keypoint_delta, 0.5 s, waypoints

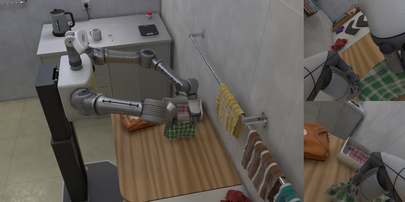R 78 1261 1320, 0 100 0, 21 0 98, 0, tips 17 38 135, 26 52 135, 3 53 135, -12 51 131. L 210 1262 1328, 0 100 0, -22 0 98, 0, tips 17 -41 134, 26 -56 136, 7 -56 135, -12 -51 131. Base. Camera 1400, -2 63 77, 100 3 0

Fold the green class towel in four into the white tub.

R498500501500501500500501500t505536483i494481491m502490495r500496498 L502499503499500500499500500t504466484i495521490m499511494r500499500 B500500500
